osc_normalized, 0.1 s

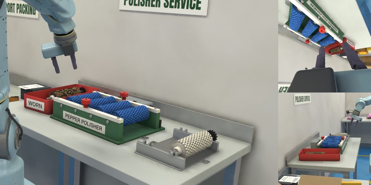R 356 62 226, 41 11 -90, -77 58 -28, 44. Camera -361 -811 404, 75 62 -22, 65 -76 7

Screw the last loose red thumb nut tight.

done
